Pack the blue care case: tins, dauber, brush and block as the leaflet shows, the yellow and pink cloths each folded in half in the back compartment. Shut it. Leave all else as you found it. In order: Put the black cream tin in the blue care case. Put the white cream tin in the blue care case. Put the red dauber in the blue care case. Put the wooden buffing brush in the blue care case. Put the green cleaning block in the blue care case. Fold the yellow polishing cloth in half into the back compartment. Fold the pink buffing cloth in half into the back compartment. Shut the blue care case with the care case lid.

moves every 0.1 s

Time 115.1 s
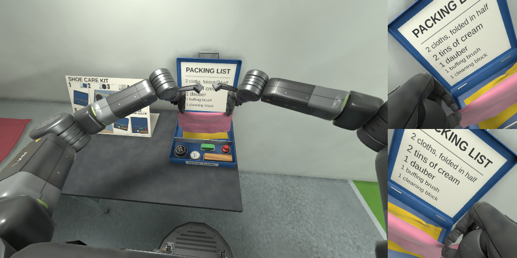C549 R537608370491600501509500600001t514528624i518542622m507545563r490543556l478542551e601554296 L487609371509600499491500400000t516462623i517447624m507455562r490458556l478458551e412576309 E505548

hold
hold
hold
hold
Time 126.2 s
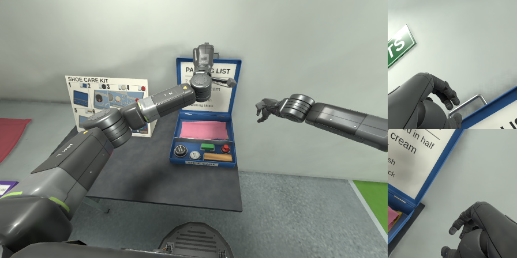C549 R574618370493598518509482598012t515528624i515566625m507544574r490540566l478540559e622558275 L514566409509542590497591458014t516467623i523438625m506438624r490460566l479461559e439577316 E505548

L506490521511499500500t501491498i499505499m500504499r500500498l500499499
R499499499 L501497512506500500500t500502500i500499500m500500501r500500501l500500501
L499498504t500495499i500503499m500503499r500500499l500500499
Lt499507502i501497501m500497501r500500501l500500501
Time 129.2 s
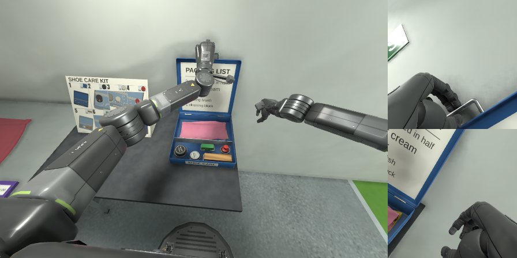C549 R574618370493598518509482598012t515528624i515566625m507544574r490540566l478540559e621559275 L516567422509535593496594465008t515467624i524445625m506443625r490460566l479461559e450575317 E505548

Li500503501m500504500
Li500503501m500504500
Li500499500m500504500
Lt500497499i500500499m500500499
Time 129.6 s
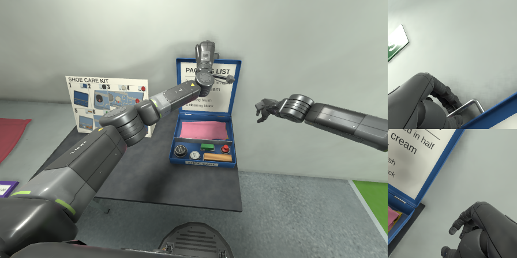C549 R574618370493598519509482598012t515528624i515566625m507544574r490540566l478540559e622559275 L516566422509535593496594465006t515468624i524447625m506447625r490460566l479461559e450575317 E505548

Lt500492498i499502498m500501498r500500498l500500499
Lt501488497i499505498m499503497r500500497l501500497
Lm499504498
L498498493t501492498r500500497
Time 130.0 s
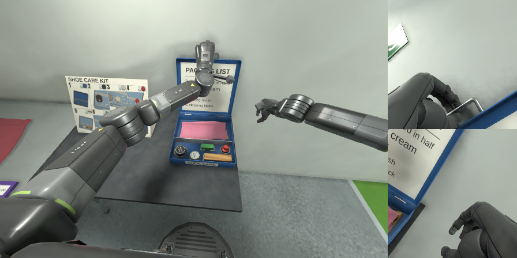C549 R574618370493598518509482598012t515528624i515566625m507544574r490540566l478540559e622559275 L516567421509535593496594465002t515464623i524447625m506446624r490460563l479461557e450575316 E505548

L497497483498500500500i498505499m500504499r500500497l501500498
L495496469496500500500i498506498l501500498e476506500
L494495457494500500500m500505498r500500497l500500498e470506499
L494496448493500501500t500495498i499505498l500500498e470507497
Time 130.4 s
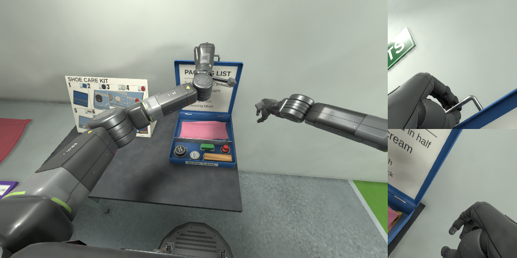C549 R574618370493598518509482598012t515528624i515566625m507544574r490540566l478540559e622558275 L515566409509540591497592460000t516460623i523450624m506450623r490460560l479461554e442577316 E505548

L494499443493500501500t500494498i500503499r500499497l500500498e473510495
L494503440493500501500m500501500l500499498e477512494
L494507441494500500500t500505502i501497501m501497502r500500507l500500506e481513493
L494511441495500500500t500501501i500499501e485515492
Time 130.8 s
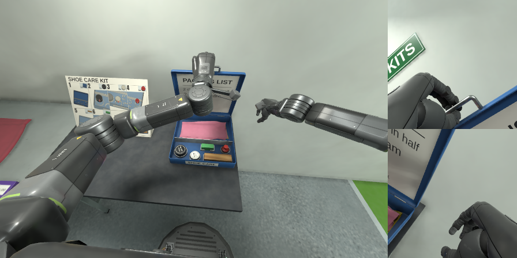C549 R574618370493598518509482598012t515528624i515566625m507544574r490540566l478540559e622559275 L513568387508548587496588452000t515461623i524449625m506449624r490460562l479461556e432581314 E505548

L493515443496499500500t500505502m500499502e488516491
L494519444496499501500t500499500e491519490
L494523445t500495499i499502499m499502499r500499499l500500499e493520489
L495527447498500500500t500491497i499504498m500504497r500500497l500500497e495523488
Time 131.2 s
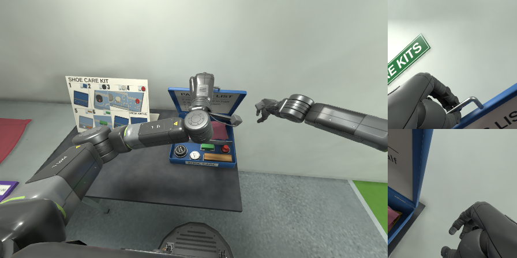C549 R574618370493598518509482598012t515528624i515566625m507544574r490540566l478540559e622559275 L511577366507552585495586449000t516459623i523449625m506449625r490460565l479461559e428589310 E505548

L495530448498500500500t500492497l501500497e496524487
L495533450t500494498r500500497e497525485
L495535452t500496499r500500497l501499498e498525483
L495540455l500500498e498526481
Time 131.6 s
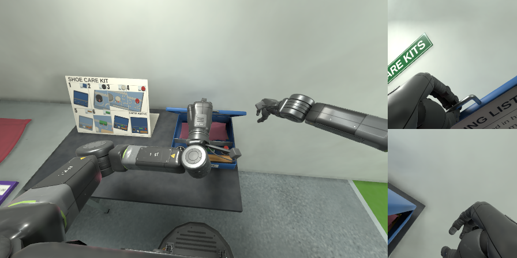C549 R574618370493598519509482598012t515528624i515566625m507544574r490540566l478540559e622558275 L509590347508552585495585448000t516457622i524448625m506450624r490460561l479460555e426598304 E505548

L496543459499500500500r500500497l500500498e498526480
L496547464500500500500t500498500i499502499m500501500r500500497l500500498e497525479
L496549468502500500500t499502501i500501500m500499501l500499498e497524477
L496552471503500500500r499499499l500499499
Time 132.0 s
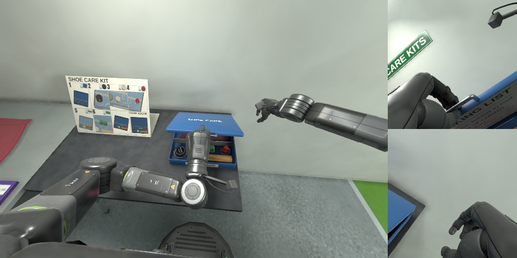C549 R574618371493598518509482598012t515528624i515566625m507544574r490540566l478540559e622559275 L508608334508551586495586449000t516460623i523449625m506450624r491460558l479460553e425608296 E505548

L496554475503500500500t500497499i499503499m499501499r499498501l500499501e496529467
L497556480503500500500t501491497i499504498m499503498r499498500l500499500
L497556484504499500500r500499499l500499499
L498551488504500499500m500503499r500499498
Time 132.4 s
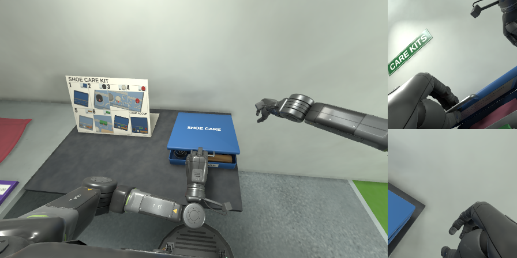C549 R574618371493598519509482598012t515528624i515566625m507544574r490540566l478540559e622558276 L507630326508546588496589454000t516460623i523451624m506451623r490458558l478458553e424618285 E505548

L498544492504500499500r500499498l500500498e507511486
L499535495503500500500e507507491
L499527497503500500500r500499499e508506493
L499520498502500500500e506505494
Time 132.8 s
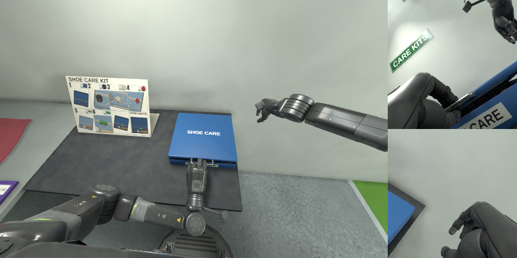C549 R574618371493598519509482598012t515528624i515566625m507544574r490540566l478540559e622558275 L507643324508542591496591459000t516459623i523450624m506451624r490457556l478458551e427622280 E505548

hold
hold
hold
L499506500t501491496i498507498m500504498
L499509500500500500500t502482492i497511496m499508496l501500501
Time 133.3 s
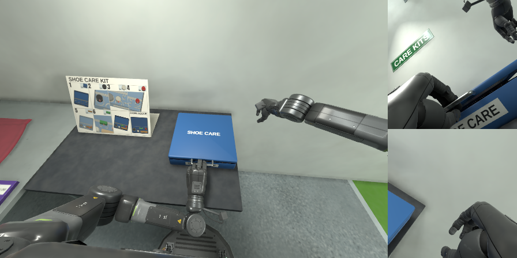C549 R574618371493598519509482598012t515528624i515566625m507544574r490540566l478540559e622559276 L507644324508541591497591459000t516458623i524448625m506451624r490457556l478458551e428622279 E505548

L499512500t503476488i496515494m499511494
L499512501501500501500t501484493i497512495m499507496r500499498l500499499
L499510501t500496498i499508497m501501499
Lt500497499l500499498
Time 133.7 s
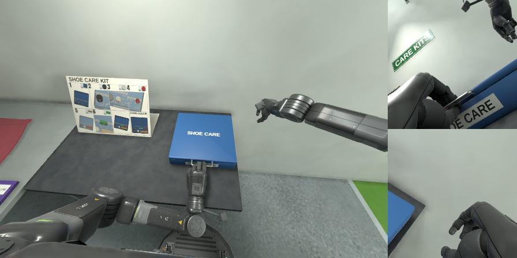C549 R574618371493598519509482598012t515528624i515566625m507544574r490540566l478540559e622559276 L507647324509539592497592461000t516453621i523446625m505453623r490456555l478458550e429623278 E505548

Lt502486493i497514494m500506496r500501500l501500500
L499505502t502480490i495517493m499510494
Ll500501501
Li497518493m500509495
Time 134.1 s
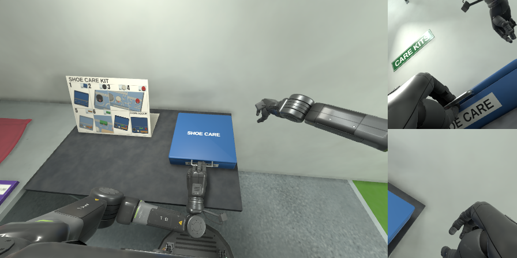C549 R574618371493598519509482598012t515528624i515566625m507544574r490540566l478540559e622559276 L508647324509539591497592461000t516452621i519445626m506453622r490457555l478458550e429623278 E505548

L497505503
L497506503
hold
hold
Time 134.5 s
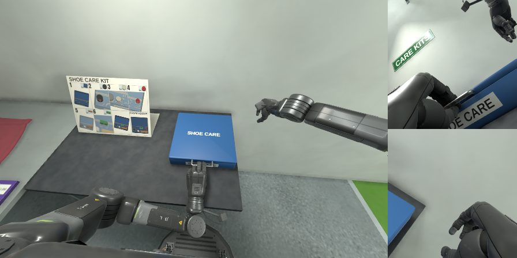C549 R574618371493598519509482598012t515528624i515566625m507544574r490540566l478540559e622559276 L508647324509539592497592461000t516451621i523446626m505453622r490457555l478458550e429623278 E505548

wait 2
Lt502487493i498514495m500507496
Lt501495498i499505499m500502499
Lt500501500i500499500m500499500
Lt500501500m500499500
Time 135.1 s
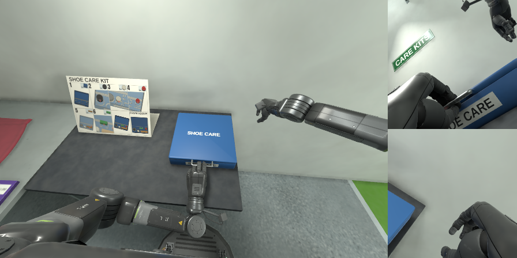C549 R574618371493598519509482598012t515528624i515566625m507544574r490540566l478540559e622559276 L507647324509540591497592461000t516452621i523444626m505451623r490457555l478458550e429623278 E505548

Lt500502500i500499500m500499500
Lt500503500i500499500m500499499
Lt499508501i500495500m500493500r500501502l500501501
Lt499517503i500488500m500483501r500501504l501503503
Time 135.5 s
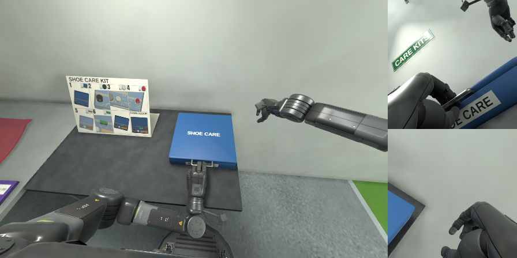C549 R574618371493598519509482598012t515528624i515566625m507544574r490540566l478540559e622559276 L507648324509540591497592461000t516456621i523441625m505446623r490458556l478459551e429623278 E505548

Lt498523503i500483499m501475501r500502507l500501504
Lt499523503i500481499m501480502l501501503
Li501477499m501487501r500501503l501500505
Li501480500m501491502r500500502
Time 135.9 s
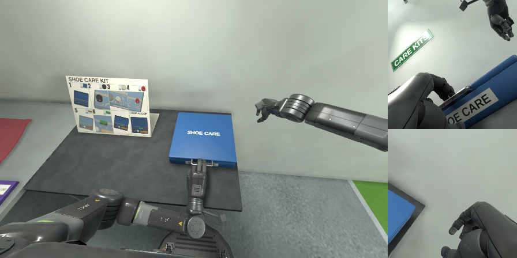C549 R574618371493598519509482598012t515528624i515566625m507544574r490540566l478540559e622558276 L507649324508540591496592460040t515481624i523424623m506426624r490460562l479461556e429624277 E505548

Lt500503500i501484500m501492502r500500502l501500504
Li501489501r500500502l500500502
Li501500501m501496501r500500502
Li500509502r500500502l500500501
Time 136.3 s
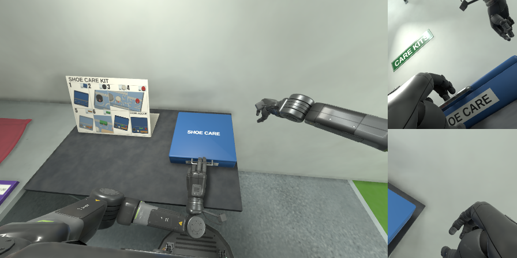C549 R574618371493598519509482598012t515528624i515566625m507544574r490540566l478540559e622558276 L507649324508540591496592461048t515482624i524414624m506424625r490460565l479461559e429624277 E505548

Li500511501
Li500508501m500495502
L499498502
L498493499499500500500i500505500
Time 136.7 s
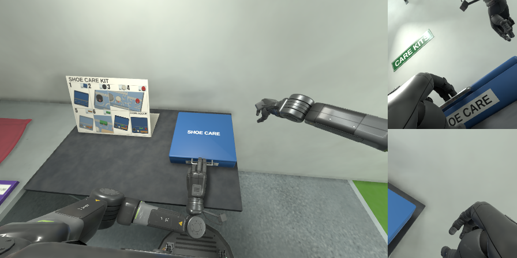C549 R574618371493598519509482598012t515528624i515566625m507544574r490540566l478540559e622559276 L507649324508539592496592461044t515482624i524422626m506423625r490460566l479461560e429624278 E505548

L498488495i500504500
L498484489498500500500i500502500
L497484483i500499500m500502500
L494481479497500500500m500504499e488504487
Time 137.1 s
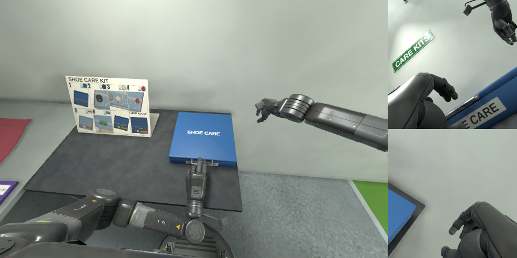C549 R574618371493598518509482598012t515528624i515566625m507544574r490540566l478540559e622558275 L506643319508542591496591459045t515482624i524424625m507420626r490460566l479461560e427623277 E505548

L491476479495500501500
L487467484489500501500
L483460490485500501500
L481457494483500501500
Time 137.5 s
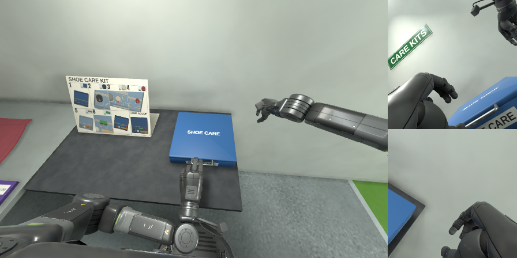C549 R574618371493598519509482598012t515528624i515566625m507544574r490540566l478540559e622559276 L502631313508555583495583445044t515482624i524424625m507423626r490460566l479461560e419623274 E505548

L481459495484500502500e484497494
L484466496486500501500e490499493
L488475496490500501500
L494486498495500500500
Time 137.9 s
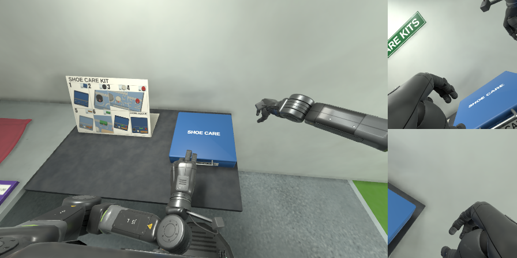C549 R574618371493598519509482598012t515528624i515566625m507544574r490540566l478540559e622559276 L496620311507569572493572431044t515482624i524424625m507423626r490460566l479461560e415622272 E505548

hold
L499499500
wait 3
L499500500
L499501501
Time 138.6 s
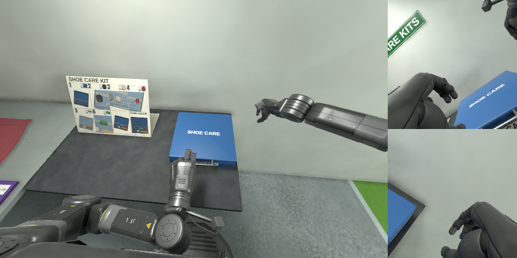C549 R574618371493598519509482598012t515528624i515566625m507544574r490540566l478540559e622559276 L496619311507569572494572431044t515482624i524424625m507423626r490460566l479461560e415622272 E505548

hold
hold
hold
hold
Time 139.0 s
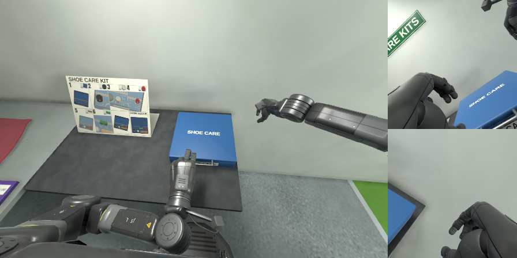C549 R574618371493598519509482598012t515528624i515566625m507544574r490540566l478540559e622559275 L496620311507569572494572431044t515482624i524424625m507423626r490460566l479461560e415622272 E505548

hold
hold
hold
hold
